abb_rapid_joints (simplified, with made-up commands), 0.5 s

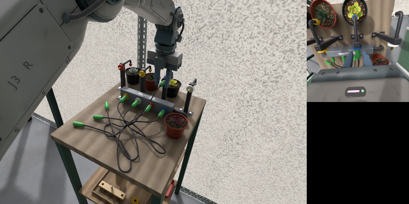R joints 9 56 -4 59 3 66 1, 717 -132 123, 0 -1 -100, -25 -97 1, 28. Torso joints 541. Camera 136 -206 477, 78 14 -61, 22 -97 6
MoveAbsJ [9.3,55.5,-4.2,58.8,3.4,65.5,1.2], v10, fine, tool0;
g_MoveTo 27.9;
Set_torso [541.3];

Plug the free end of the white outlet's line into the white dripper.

MoveAbsJ [8.0,46.7,1.0,71.2,-1.3,62.0,-16.8], v150, fine, tool0;
